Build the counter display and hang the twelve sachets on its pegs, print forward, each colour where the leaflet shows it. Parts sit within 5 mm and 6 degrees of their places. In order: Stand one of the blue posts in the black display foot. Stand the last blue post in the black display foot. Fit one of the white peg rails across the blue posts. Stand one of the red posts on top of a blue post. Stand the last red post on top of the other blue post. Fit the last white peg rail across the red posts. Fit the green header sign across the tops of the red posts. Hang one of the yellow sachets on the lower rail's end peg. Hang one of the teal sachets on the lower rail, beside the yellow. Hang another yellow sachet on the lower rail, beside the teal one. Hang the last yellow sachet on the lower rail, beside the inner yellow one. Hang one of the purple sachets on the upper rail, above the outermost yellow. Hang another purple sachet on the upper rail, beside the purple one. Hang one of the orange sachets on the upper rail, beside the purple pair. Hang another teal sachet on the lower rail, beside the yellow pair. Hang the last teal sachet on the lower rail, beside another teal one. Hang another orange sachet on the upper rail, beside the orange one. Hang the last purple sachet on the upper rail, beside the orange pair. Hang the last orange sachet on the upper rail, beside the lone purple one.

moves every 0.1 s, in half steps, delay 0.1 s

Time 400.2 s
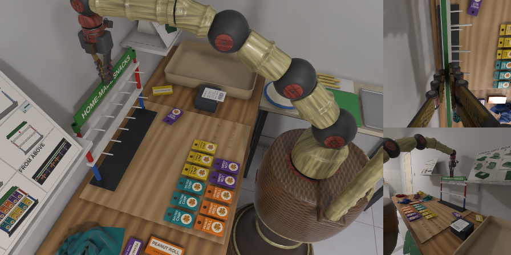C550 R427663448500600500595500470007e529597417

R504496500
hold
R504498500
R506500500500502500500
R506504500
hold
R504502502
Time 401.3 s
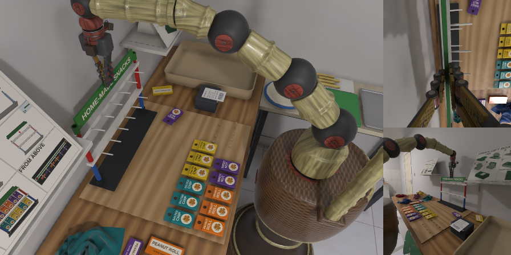C550 R427665448500600499595500469007e529598418

hold
hold
R504498502
hold
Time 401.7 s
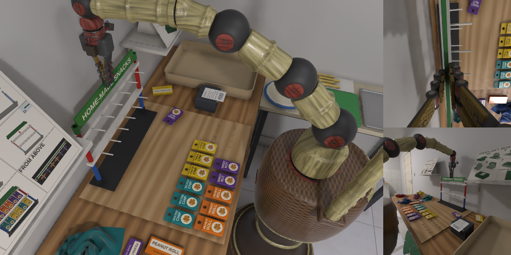C550 R427665448500600499595500469007e529597418

R504492502
R504484500
R506484500
R506488498502498500500
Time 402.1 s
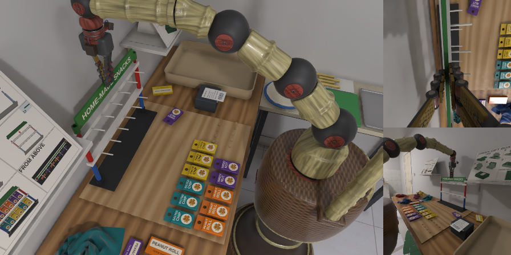C550 R427664448501600500595500469007e529597417

hold
hold
R504496502
hold
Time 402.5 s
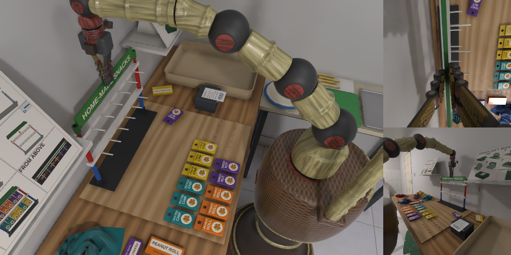C550 R427663448501600501595500470007e529597417

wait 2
R506498502
R506502502
R506504500
R504502500
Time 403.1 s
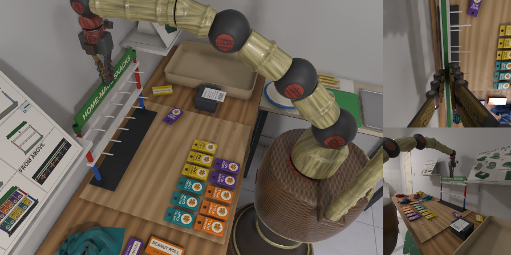C550 R428664448501600501595500470007e529597417

R504502500
hold
R504502502
R504498502
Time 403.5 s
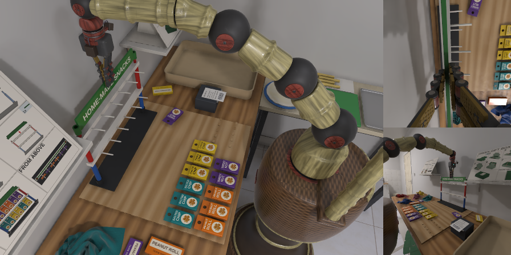C550 R428665448501600501595500470007e529597417

hold
hold
R504502500
R504510500
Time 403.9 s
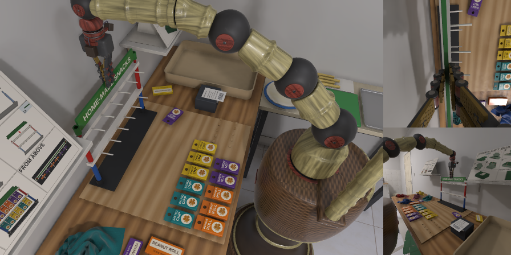C550 R428666448501600501595500470007e529597417

R504516500
R504516502
R504514502
R504508502
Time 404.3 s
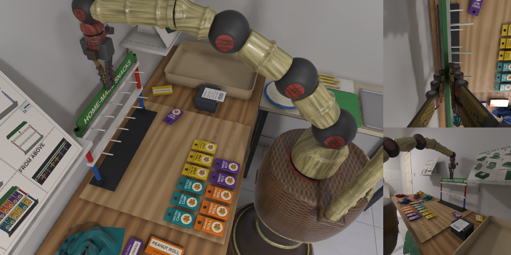C550 R428669448501600501595500470007e529597417

R504502500
hold
hold
hold
R498496502500500498500
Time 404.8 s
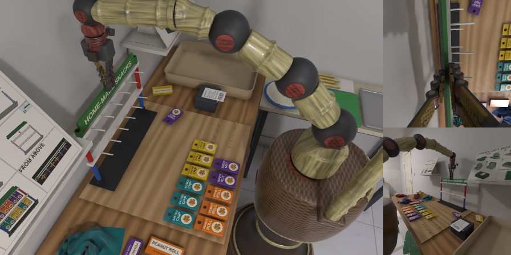C550 R428670448500600501595500470007e529597417

R494496504500500496500
R488496506498500494500
R488496506498500494500
R494496504498500494500
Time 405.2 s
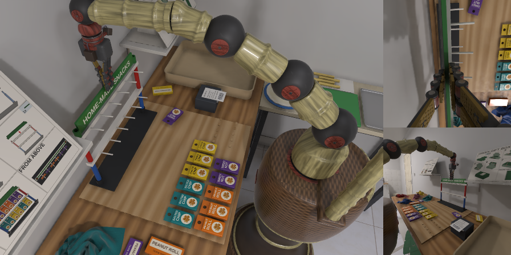C550 R425670449504600500595496470007e523605419

hold
hold
R514496498502500504500
R516496498502500506500
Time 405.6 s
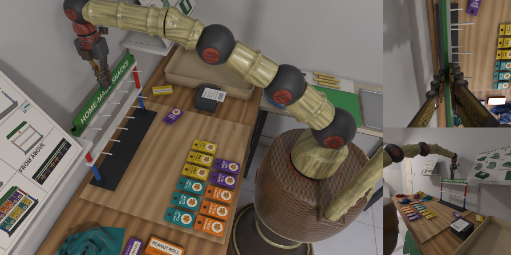C550 R424670449506600499595494470007e523606419

R518496497502500506500
R514498498502500504500
R510498498502500504500
R506498500500500502500
